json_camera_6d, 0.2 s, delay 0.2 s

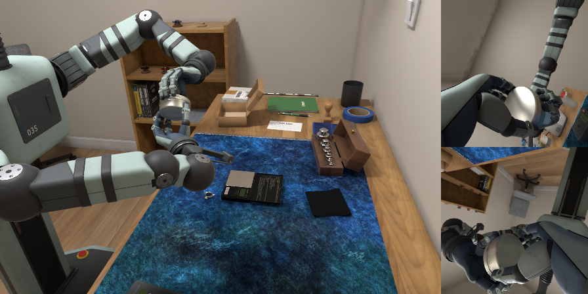R -103 -79 752, -1 -91 41, -67 31 67, 61, tips 13 3 105, 18 76 106, 3 77 105, -11 72 102. L -108 -103 762, -3 92 -38, 45 36 82, 66, tips 14 0 105, 17 -78 105, 4 -79 105, -11 -75 102. Camera 562, -5 -87 -49
{"right": {"position": [-0.103, -0.079, 0.752], "rotation": [0.741, 0.265, 0.617, -0.672, 0.312, 0.672], "gripper": 0.061, "thumb": [0.013, 0.003, 0.105], "index": [0.018, 0.076, 0.106], "middle": [0.003, 0.077, 0.105], "ring": [-0.011, 0.072, 0.102]}, "left": {"position": [-0.108, -0.103, 0.762], "rotation": [-0.893, 0.145, 0.426, 0.449, 0.358, 0.819], "gripper": 0.066, "thumb": [0.014, 0.000, 0.105], "index": [0.017, -0.078, 0.105], "middle": [0.004, -0.079, 0.105], "ring": [-0.011, -0.075, 0.102]}}

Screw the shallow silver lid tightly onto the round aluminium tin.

{"right": {"position": [-0.103, -0.079, 0.752], "rotation": [0.739, 0.266, 0.619, -0.673, 0.313, 0.670], "gripper": 0.047, "thumb": [0.016, 0.047, 0.093], "index": [0.017, 0.050, 0.103], "middle": [0.003, 0.064, 0.103], "ring": [-0.010, 0.067, 0.102]}, "left": {"position": [-0.107, -0.103, 0.762], "rotation": [-0.844, 0.175, 0.507, 0.535, 0.343, 0.772], "gripper": 0.050, "thumb": [0.014, -0.046, 0.096], "index": [0.016, -0.051, 0.104], "middle": [0.004, -0.066, 0.104], "ring": [-0.010, -0.068, 0.102]}}
